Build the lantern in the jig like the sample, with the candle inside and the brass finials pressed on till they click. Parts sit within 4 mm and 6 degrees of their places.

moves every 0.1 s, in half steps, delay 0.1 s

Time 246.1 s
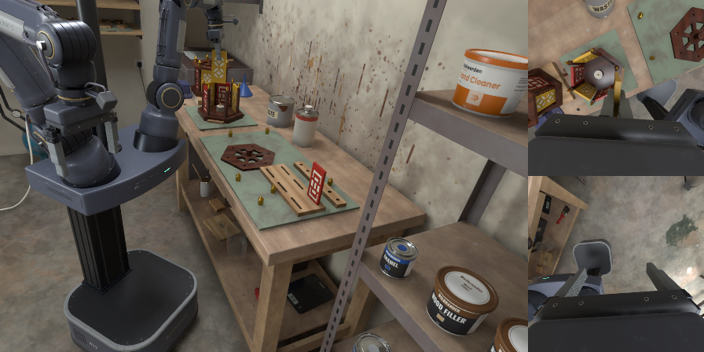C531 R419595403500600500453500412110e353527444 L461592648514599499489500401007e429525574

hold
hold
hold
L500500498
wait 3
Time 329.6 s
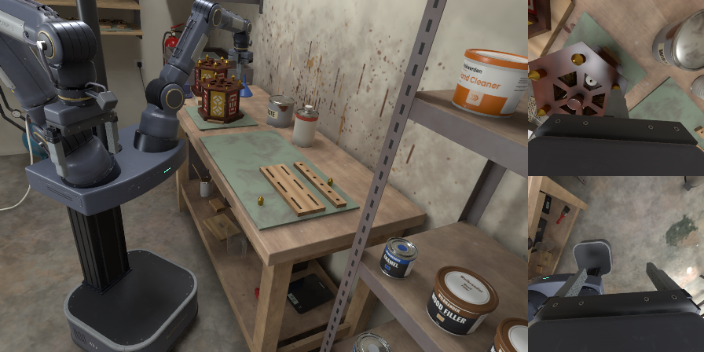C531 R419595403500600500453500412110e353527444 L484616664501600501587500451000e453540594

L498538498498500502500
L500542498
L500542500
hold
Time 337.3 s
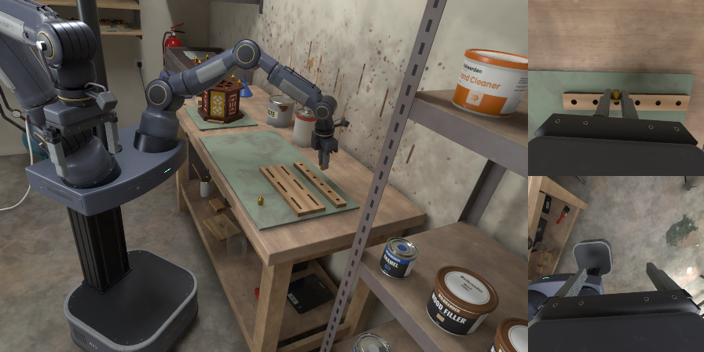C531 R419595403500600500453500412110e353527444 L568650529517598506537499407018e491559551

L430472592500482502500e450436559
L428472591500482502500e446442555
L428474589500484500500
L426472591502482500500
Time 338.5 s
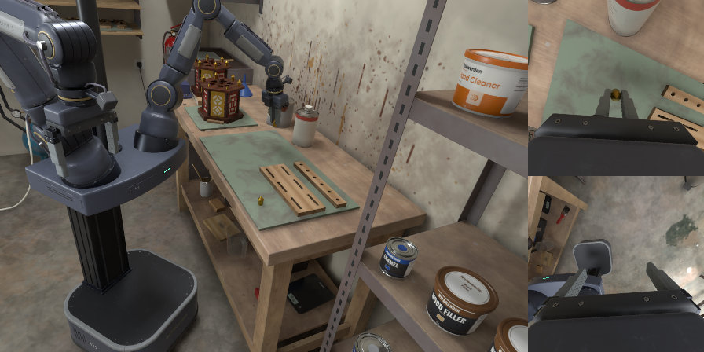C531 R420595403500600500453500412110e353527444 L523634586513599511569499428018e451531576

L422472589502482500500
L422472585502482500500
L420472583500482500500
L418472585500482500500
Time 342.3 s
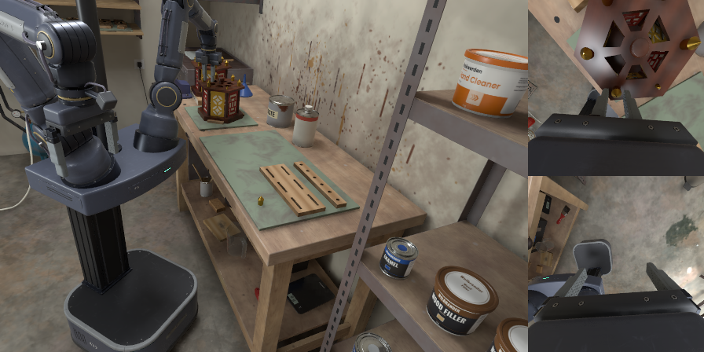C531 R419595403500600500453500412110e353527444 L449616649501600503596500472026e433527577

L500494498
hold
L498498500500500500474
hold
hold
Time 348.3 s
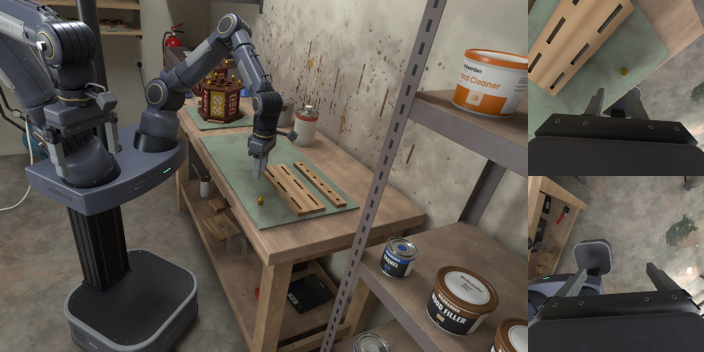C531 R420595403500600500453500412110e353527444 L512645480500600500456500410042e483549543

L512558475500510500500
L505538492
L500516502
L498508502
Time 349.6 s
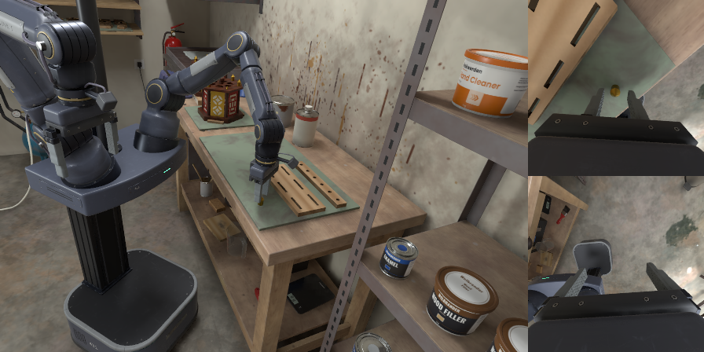C531 R420595403500600500453500412110e353527444 L514661476499600501452500412042e490559537

L500510500
L498502502
hold
L498498502500500500460
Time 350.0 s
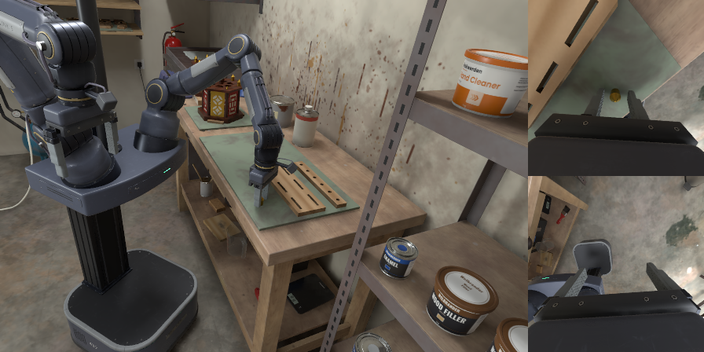C531 R419595403500600500453500412110e353527444 L514663476500600500452500412042e490559537

L498498500500500500460
L498498500500500500460
L500498502500500500465
hold
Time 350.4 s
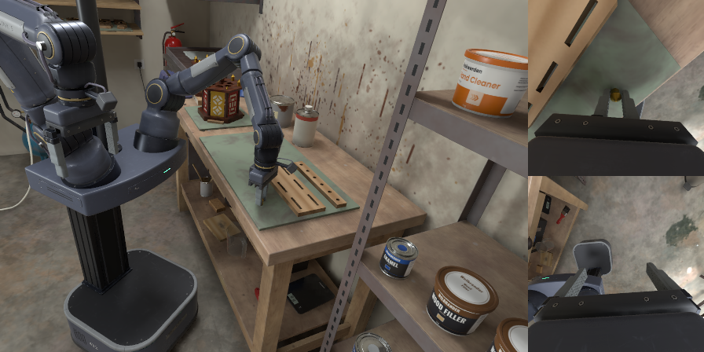C531 R420595403500600500453500412110e353527444 L514663476500600500452500412018e490559536

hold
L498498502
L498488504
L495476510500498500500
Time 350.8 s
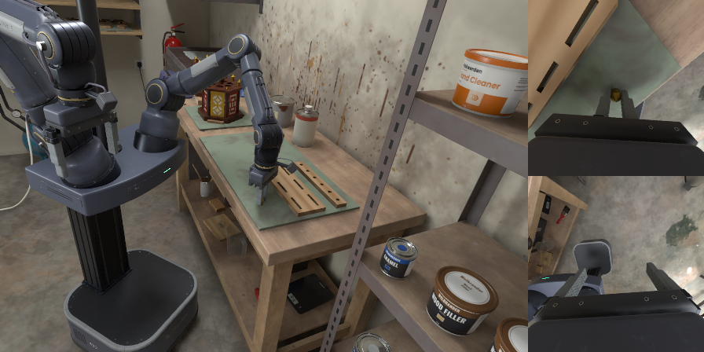C531 R420595403500600500453500412110e353527444 L514662477500600500452500412018e490559537

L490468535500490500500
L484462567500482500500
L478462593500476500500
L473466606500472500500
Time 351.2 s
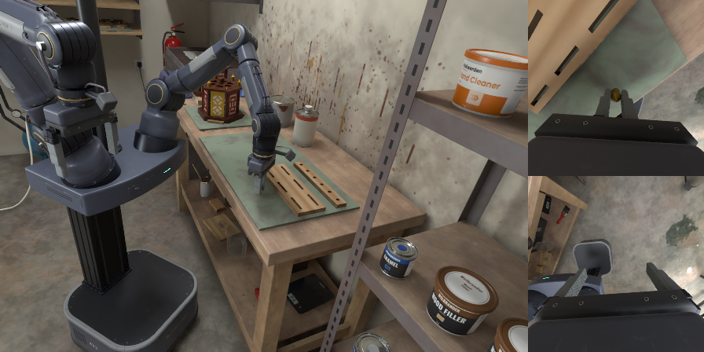C531 R420595403500600500453500412110e353527444 L511655489501600500462500407018e484550547

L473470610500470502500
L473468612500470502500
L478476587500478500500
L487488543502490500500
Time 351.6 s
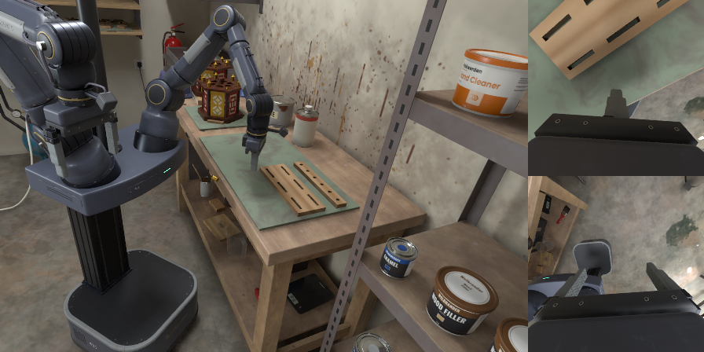C531 R419595403500600500453500412110e353527444 L505649510501600499481499402000e473540561

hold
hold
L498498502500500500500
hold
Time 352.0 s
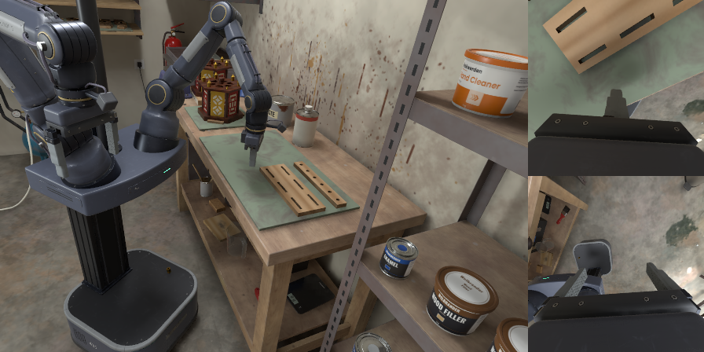C531 R420595403500600500453500412110e353527444 L505649511500600500482500402000e472540562

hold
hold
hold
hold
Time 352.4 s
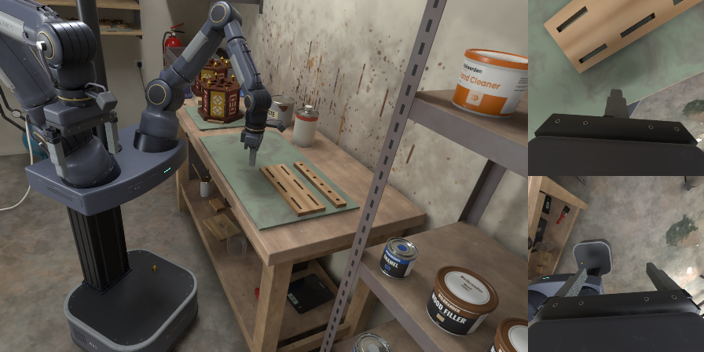C531 R420595403500600500453500412110e353527444 L505649511500600500482500402000e472540562

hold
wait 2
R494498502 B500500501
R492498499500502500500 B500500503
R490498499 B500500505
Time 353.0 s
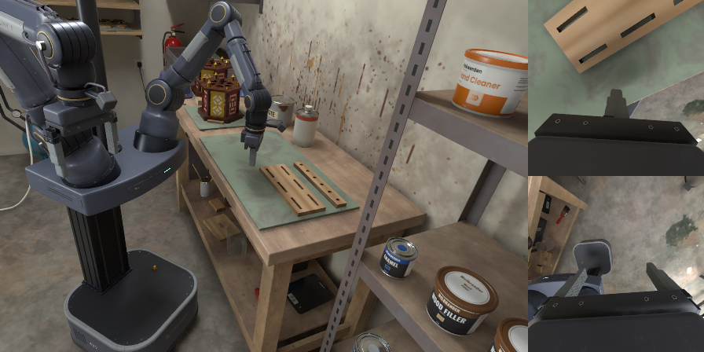C531 R419595403500600500453500412110e353527444 L505649512500600500483500402000e472540562

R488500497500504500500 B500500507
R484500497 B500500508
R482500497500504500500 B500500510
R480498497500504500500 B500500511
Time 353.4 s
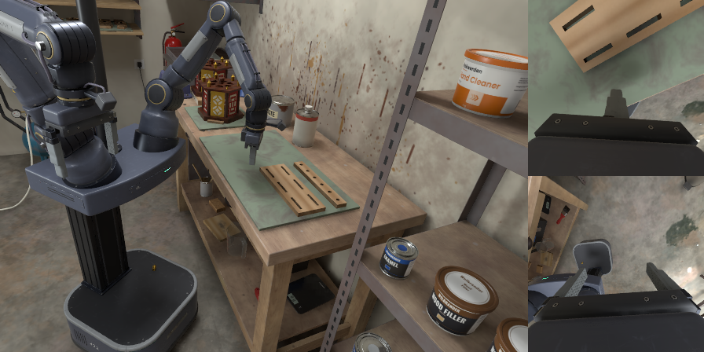C531 R419595403500600500453500412110e353527444 L505649515500600500485500401000e471540564

R478498497500506500500 B500500513
R474498496500506500500 B500500514
R472500494500506500500 B500500516
R470500494500506500500 B500500517
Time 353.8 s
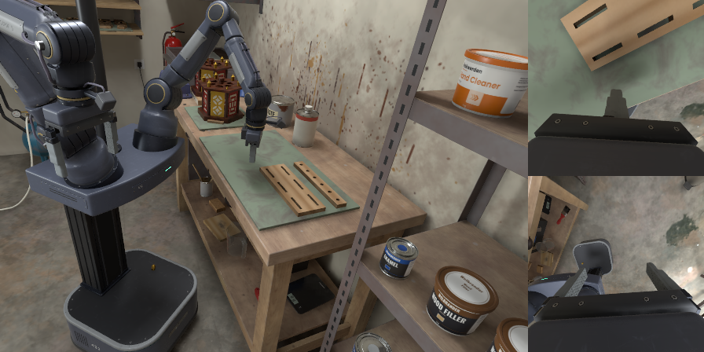C531 R419595403500600500453500412110e354528445 L505649519500600500489500401000e469540568

R468498494500508500500 B500500518
R466498492500508500500 B500500519
R464500492500508500500 B500500521
R464498492500510500500 B500500522
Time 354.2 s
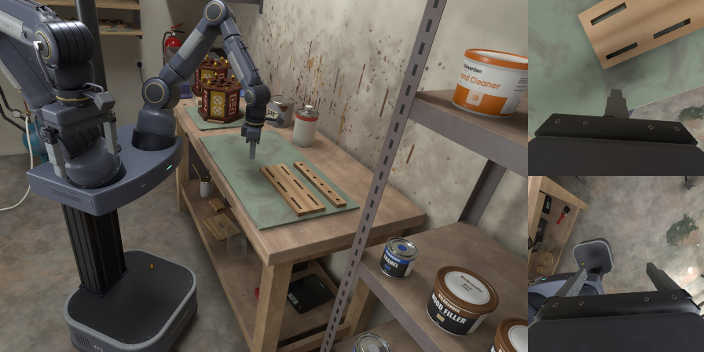C531 R419595403500600501453501412110e355528447 L504649526500600500495500400000e466540572

R462498492500510500500 B500500522
R460498491500510500500 B500500523
R458500491500510500500 B500500523
R458500491498510500500 B500500525
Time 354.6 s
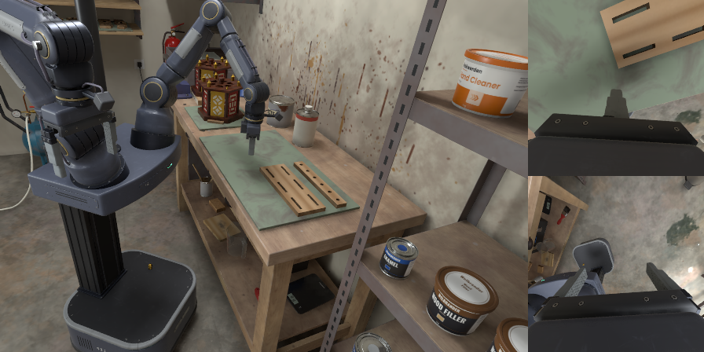C531 R419595403500600501452501412110e356529448 L503649534500600500501500400000e462540578

R458498491498510500500 B500500525
R458498491500510500500 B500500525
R456500491500510502500 B500500525
R457500489500510502500 B500500525
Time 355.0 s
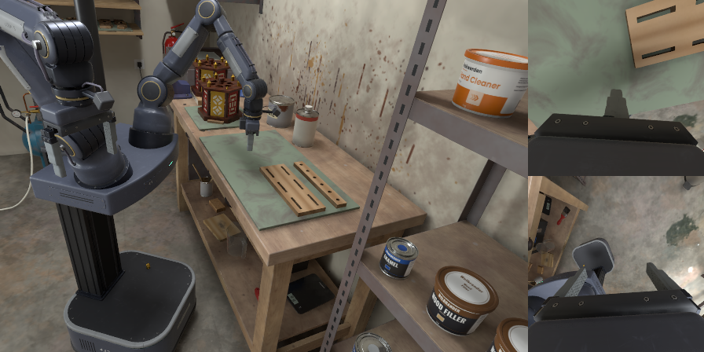C531 R419595403500600500452500412110e357529450 L501649543500600500509500400000e457540583

R457498489500510500500 B500500525
R458498491500510500500 B500500525
R456498491500510500500 B500500525
R458500491500510500500 B500500524
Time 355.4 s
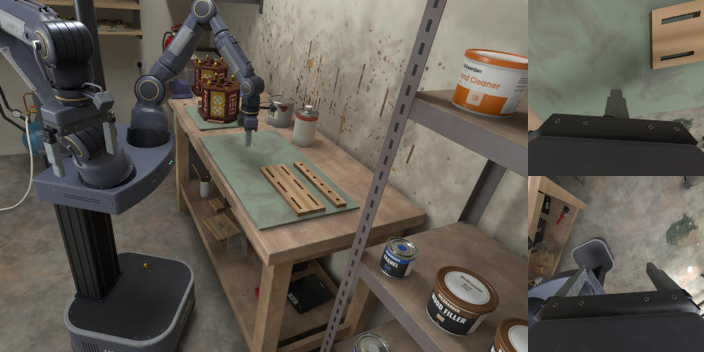C531 R418595403500600500453500412110e358530452 L499649551500600500516500401000e452540588

R458500491500510500500 B500500524
R462498492500510500500 B500500523
R462498492500510500500 B500500523
R462500492500508500500 B500500522
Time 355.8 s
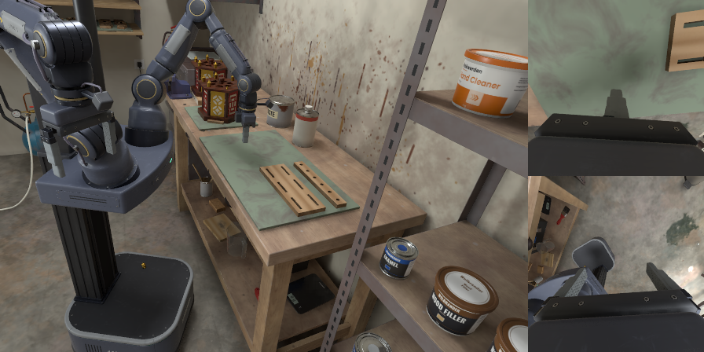C531 R418595403500600500452500412110e359531454 L496649559500600500523500403000e446540593

R464500492500508500500 B500500521
R468498492500508500500 B500500519
R468498492500508500500 B500500518
R470500492500506500500 B500500518
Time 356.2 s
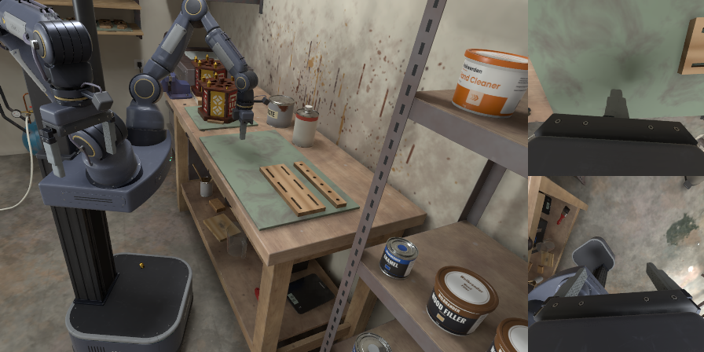C531 R418595403500600501452501412110e360532455 L493649566500600500529500404000e442540596

R472500494500506500500 B500500517
R474500494500506500500 B500500515
R476498494498506500500 B500500513
R478498495 B500500512
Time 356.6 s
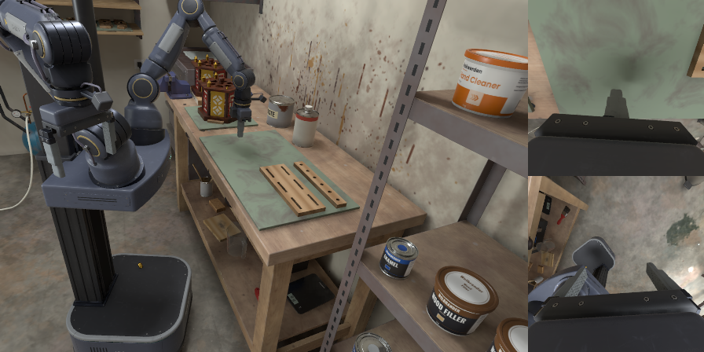C531 R418595403500600500452500412110e361533456 L491649571500600500533500406000e438540599

R482500497500504500500 B500500510
R484500497502504500500 B500500509
R488500497500504500500 B500500507
R490498497 B500500505
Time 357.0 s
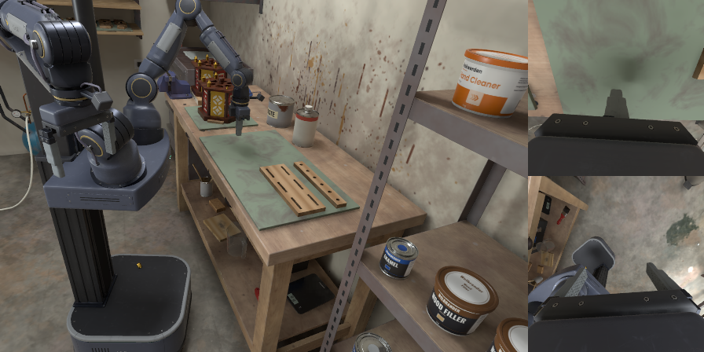C531 R418595403500600500452500412110e362533457 L489649573500600500535500406000e436540600

R492500499 B500500504
hold
R498500500
hold
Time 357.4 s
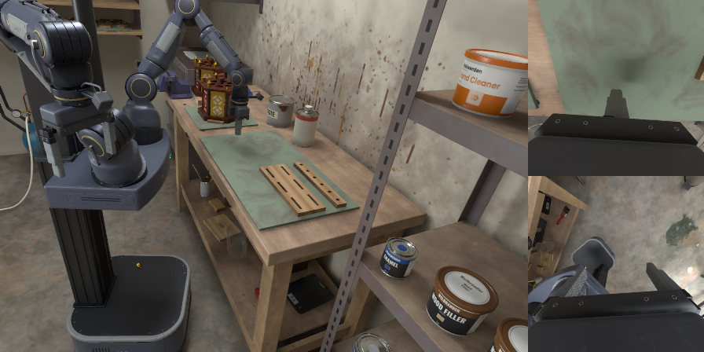C531 R418595403500600500453500412110e361533457 L489649574500600500536500407000e435540600

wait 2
L489492507500496502540
L479486519498490502540
L460474535498480504540
L441464548498470506537
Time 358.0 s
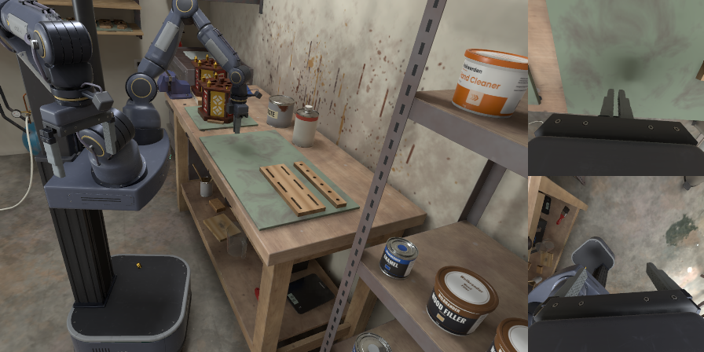C531 R418595403500600500453500412110e362533457 L485646578499600499543500410022e430537601

L428456559495464508500
L420456565495462508500
L416460565495462508500
L409462566493462508500
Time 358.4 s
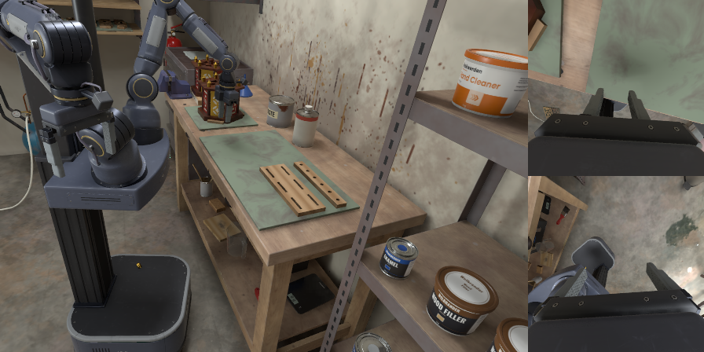C531 R418595403500600500453500412110e362533457 L469637591494600495566500424044e410531600

L408468564494462506500
L405472566496462504500
L404476564498462504500
L406480562498464504500
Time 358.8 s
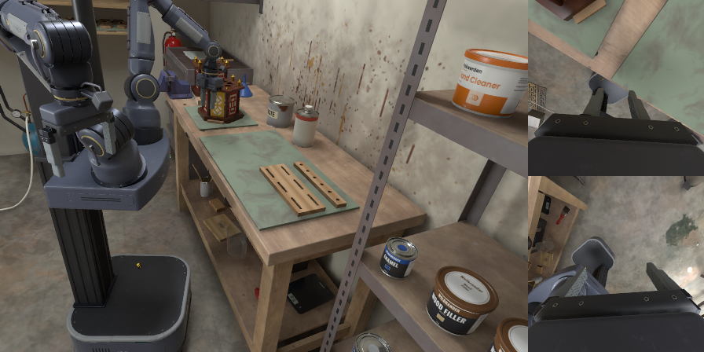C531 R418595403500600500453500412110e362533457 L449631604494599489584499445044e392527593

L402486564498462504500
L400490560498464502500
L400494560500466502500
L400498560500468502500
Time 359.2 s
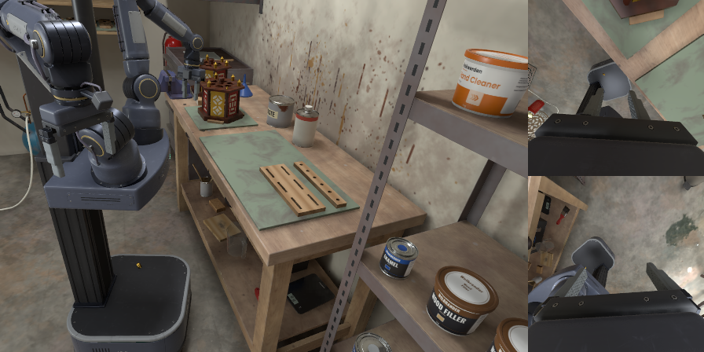C531 R418595403500600500453500412110e362533457 L428629617496599486595499469044e382525583

L398502557502468502500
L400506556502468500500
L396510555502468500500
L396514555502468502500
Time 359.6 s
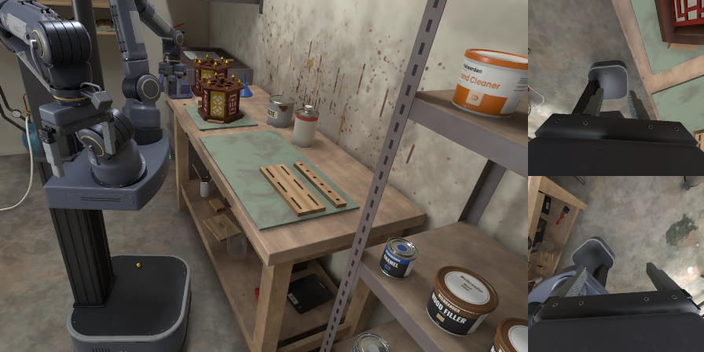C531 R418595403500600500453500412110e362533457 L406630628500599486600499492044e382524579

L396522553502468502500
L398532551502466502500
L403544546502464502500
L409558540502464502500
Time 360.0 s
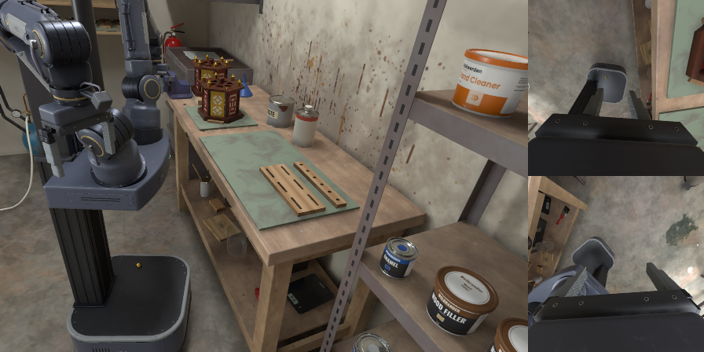C531 R418595403500600500453500412110e362533457 L385637638503599487598499517044e391525589

L420572531502464502500
L430586521500464502500e552558620
L443600510500466502500
L460606499500470500500
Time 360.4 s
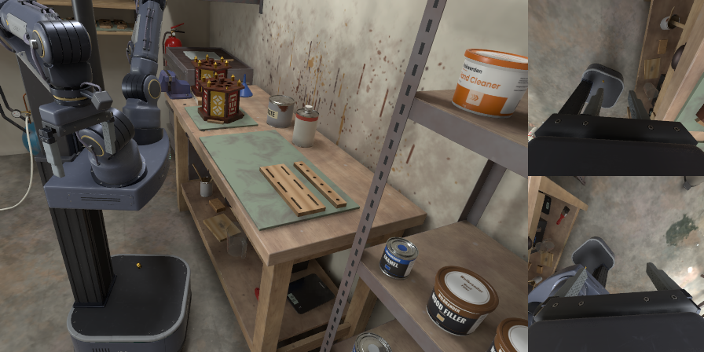C531 R418595403500600500453500412110e362533457 L370654643506599488591500542044e402537613

L475612488500472500500
L487614481498476500500
L498612476498480500500
L504610472498480498500
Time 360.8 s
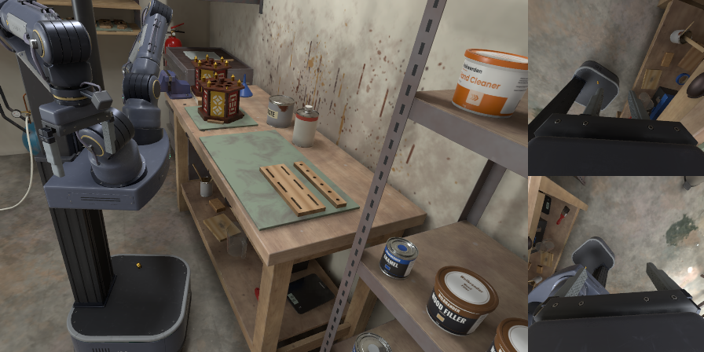C531 R418595403500600500453500412110e362533457 L366679639508599487582500558044e399554632

L508608464498482498500
L511606459498484498500
L511604449496486496500
L512602441492488493500
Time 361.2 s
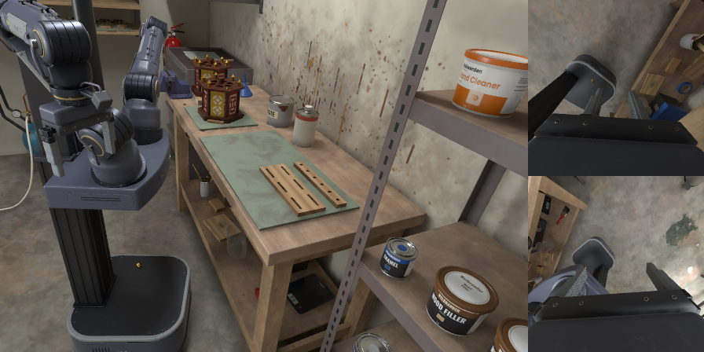C531 R418595403500600500453500412110e362533457 L368702630513598486574500567044e389572642

L512594437493490491500
L513588431493492491500
L513582419491494489500e439594510
L516578413489496487500e446596504
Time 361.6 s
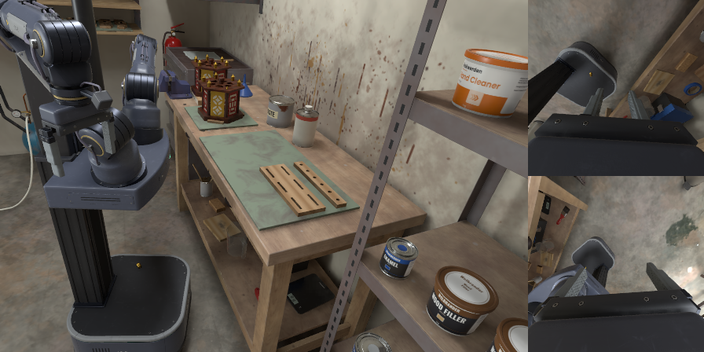C531 R418595403500600500453500412110e362533457 L371721616520596480570500572044e376591646

L514570409487498487500e448594497
L515564401485498485500
L515556397485502485500
L515550395485504485500
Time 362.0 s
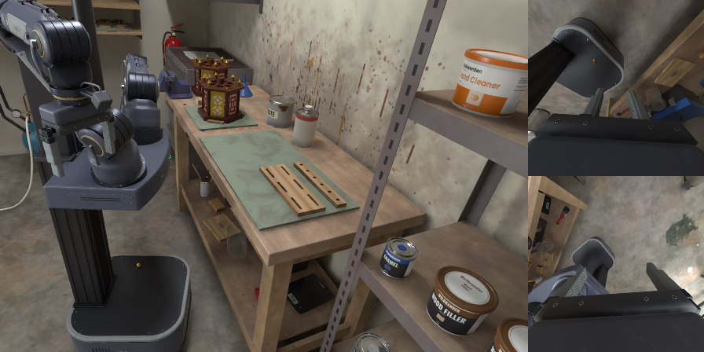C531 R418595403500600500453500412110e362534457 L374736595531591471569500572044e366612644

L515542391483506483500
L514538385481506483500
L516534385481508483500
L514532385481508483500
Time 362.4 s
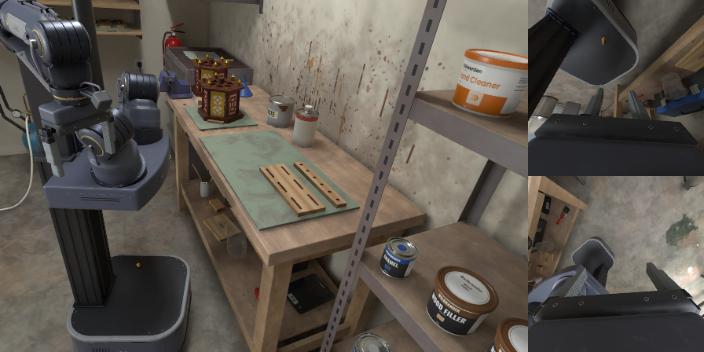C531 R418595403500600500453500412110e362534457 L378744571540582458572500569044e361631638

L513530393483508485500
L512526403485506487500
L509518430489506491500
L505512456492504493500
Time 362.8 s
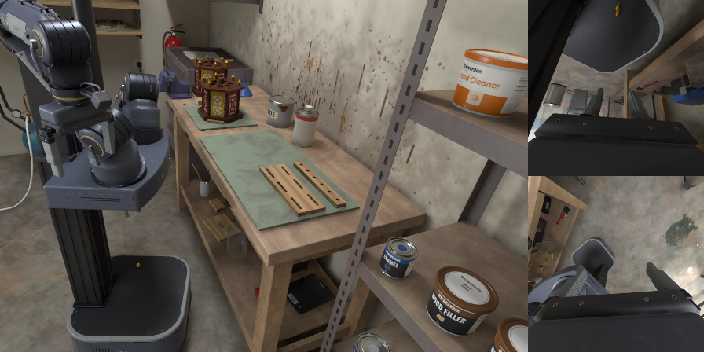C531 R418595403500600500453500412110e362534457 L380750551546572448576500566044e361647631

L501506482
hold
L500498500
hold
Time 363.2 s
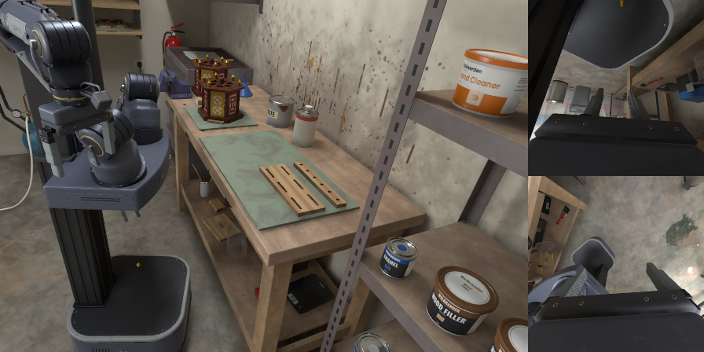C531 R418595403500600500453500412110e362534457 L380750549546571447576499565044e361649630

L500500500
R502504500 L500506500
R502514500e500514500 L500514500e508516503
R500524500e500526500 L502522500e506526502
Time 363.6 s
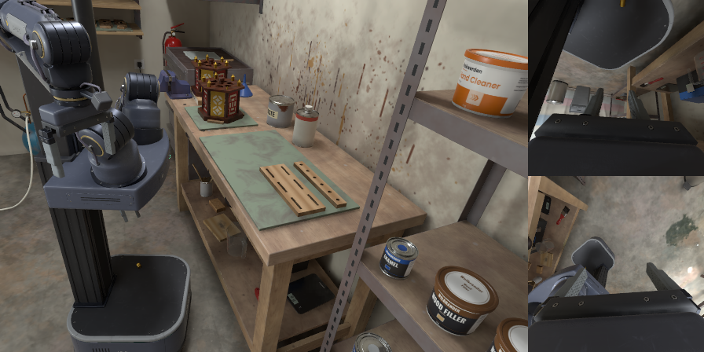C531 R418596403500600500453500412110e362534457 L380752549546571447576499565044e361650630

R500534500e500538500 L502532500e502534502
R502540498e500542500 L502542500e500542500
R502550500e500544500 L500550500e502550498
R502554500e500542500 L500552500e504550496
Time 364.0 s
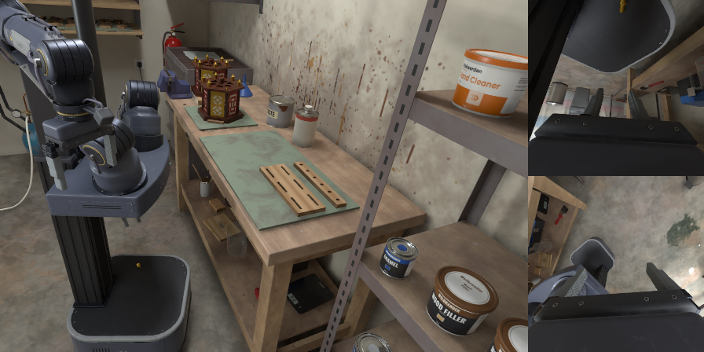C531 R418605403500600500453500412110e362543457 L380761549546571447576500565044e362659630

R500548500e500542500 L500548500e502546498
R502540498e500542500 L502542500e500542500
R502540498e500544500 L502542500e498542500
R502544500e500544500 L500542500e500542500
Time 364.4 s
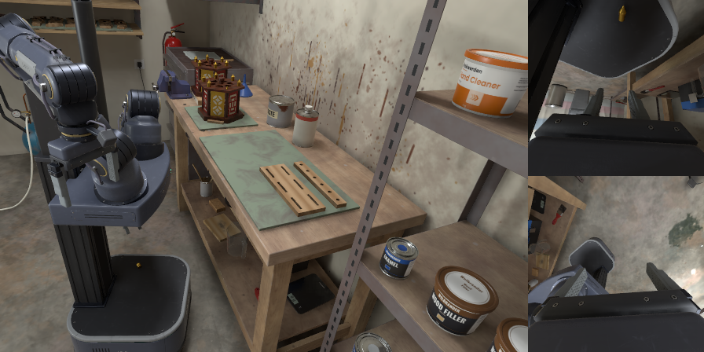C531 R418615403500600500453500412110e362552457 L380771549546571447576500565044e362669629

R502544500e500542500 L500542500e500542500
R502540500e500542500 L500540500e500540500
R500544500e500544500 L502544500e500544500
R500540500e500544500 L500540500e500542500
